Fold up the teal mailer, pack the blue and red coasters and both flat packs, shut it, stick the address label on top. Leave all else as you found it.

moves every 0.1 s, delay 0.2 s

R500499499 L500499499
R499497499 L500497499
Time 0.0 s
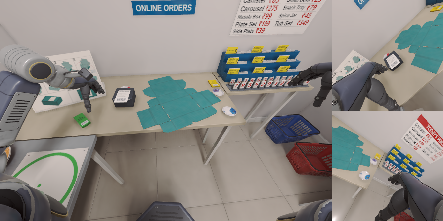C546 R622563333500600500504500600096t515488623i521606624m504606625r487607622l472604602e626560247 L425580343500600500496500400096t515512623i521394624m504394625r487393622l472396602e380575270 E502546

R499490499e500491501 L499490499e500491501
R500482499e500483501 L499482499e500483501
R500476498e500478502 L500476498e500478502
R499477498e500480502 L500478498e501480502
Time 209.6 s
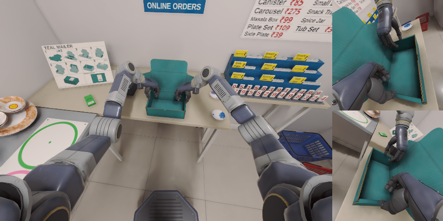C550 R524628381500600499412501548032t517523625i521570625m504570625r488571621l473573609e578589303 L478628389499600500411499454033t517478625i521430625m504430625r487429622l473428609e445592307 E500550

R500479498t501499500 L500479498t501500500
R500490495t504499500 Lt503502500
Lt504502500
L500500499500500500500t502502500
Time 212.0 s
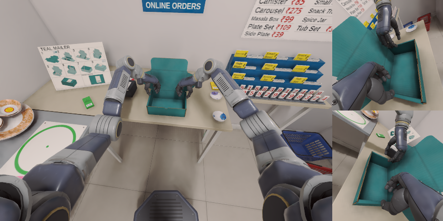C550 R525621381500600500411500546031t515524624i521570625m504570625r488571621l473573609e579586302 L479621388500600500412500453031t515476624i521430625m504430625r487429622l473428609e445592305 E500550

R501499490 L501500489500499500500 B509505496
R501499490500499500500 L500499488 B510505495
R500500489 L500499487 B510506495
R500500488500499500500 L500499487500499500500 B511506496
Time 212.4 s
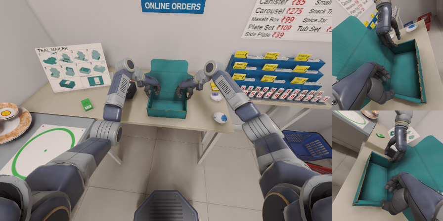C550 R525621377500600500411500545031t515524624i521570625m504570625r488571621l473573609e581588300 L479622384499600500412500452031t515476624i521430625m504430625r487429622l473428609e444596302 E500550

R500499488500499500500 L500500487 B511506495
R501499488500499500500 L500500487500499500500 B512506495
R501500487 L501500486499499500500 B513507495
R501500487500499500500 L500499485499499500500 B513507495
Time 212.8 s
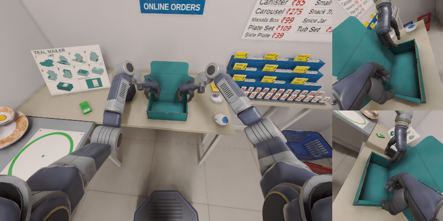C550 R525621372500600500410500543031t515524624i521570625m504570625r488571621l473573609e584590297 L480622378499600501413500451031t515476624i521430625m504430625r487429622l473428609e444601298 E500550

R500500487500498500500 L500499485500498500500 B513507494
R501499486e506502495 L500500484 B513507494
R502499486500499500500 L501500483500499499500 B514507494
R501499486 L502499483 B514508494
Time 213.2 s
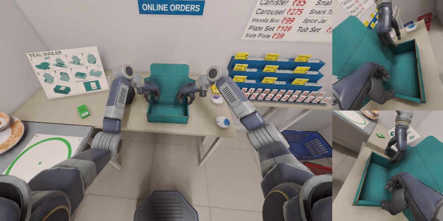C550 R526621366500600500409500541031t515524624i521570625m504570625r488571621l473573609e586593294 L480622371499600500414499449031t515476624i521430625m504430625r487429622l473428609e444606294 E500550

R501500485500498500500 L502499484500499500500 B515508494
R501500485 L501500484 B515508493
R501499486499499500500 L501500483499499500500 B515508493
R501500485499499500500 L501499483499498500500 B514508494
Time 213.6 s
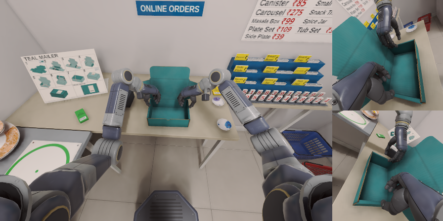C550 R527621361500600501408500540031t515524624i521570625m504570625r488571621l473573609e589595290 L480621365500600501415500448031t515476624i521430625m504430625r487429622l473428609e444610290 E500550

R501499485500498500500 L501499483 B514508494
R502499485 L502500483500499500500 B515508494
R502499485500499500500 L502500484 B515508494
R501500486500499500500 L502500484500499500500 B515507494
